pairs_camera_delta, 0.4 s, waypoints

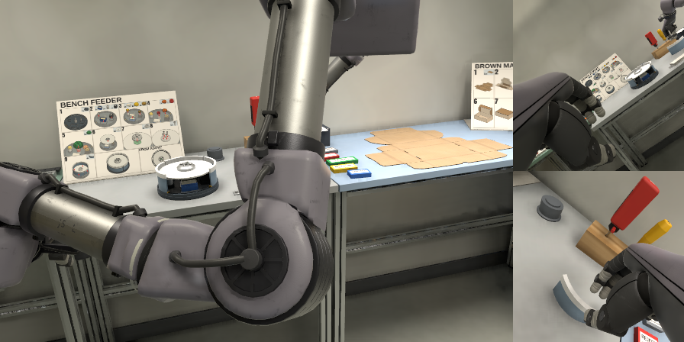R 79 -100 1456, 5 94 34, -25 -32 91, 23, tips 15 28 124, 22 66 126, 5 66 125, -11 40 66, -27 37 59. L -304 119 689, -5 60 80, 18 79 -58, 40, tips 15 -20 124, 23 -75 125, 5 -74 125, -11 -40 66, -27 -37 59. Base. Camera 503, -6 -94 -34

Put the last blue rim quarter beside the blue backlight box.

R: position x=+5 y=-1 z=+1 rotation rx=-0.2 ry=+1.1 rz=+0.0 grip=+1 thumb thumb_x=+0 thumb_y=+0 thumb_z=+0 index index_x=+0 index_y=+0 index_z=+0 middle middle_x=+0 middle_y=+0 middle_z=+0 ring ring_x=+0 ring_y=+0 ring_z=+0 little little_x=+0 little_y=+0 little_z=+0 | L: position x=+0 y=+0 z=+0 rotation rx=-0.1 ry=+0.0 rz=+0.0 grip=-1 thumb thumb_x=+0 thumb_y=+0 thumb_z=+0 index index_x=+0 index_y=+0 index_z=+0 middle middle_x=+0 middle_y=+0 middle_z=+0 ring ring_x=+0 ring_y=+0 ring_z=+0 little little_x=+0 little_y=-1 little_z=+0 | base forward=+0 left=+0 turn_left=+0.0
